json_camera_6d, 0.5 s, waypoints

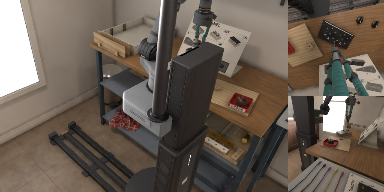R 313 -290 1504, -4 80 60, -98 -15 14, 31. Base. Camera 1745, 5 -80 -60
{"arm": {"position": [0.313, -0.290, 1.504], "rotation": [-0.201, 0.584, -0.786, -0.979, -0.154, 0.136], "gripper": 0.031}, "base": [0.000, 0.000, 0.000]}

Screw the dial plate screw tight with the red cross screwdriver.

{"arm": {"position": [0.313, -0.291, 1.505], "rotation": [0.747, 0.428, -0.509, -0.664, 0.429, -0.613], "gripper": 0.000}, "base": [0.000, 0.000, 0.000]}
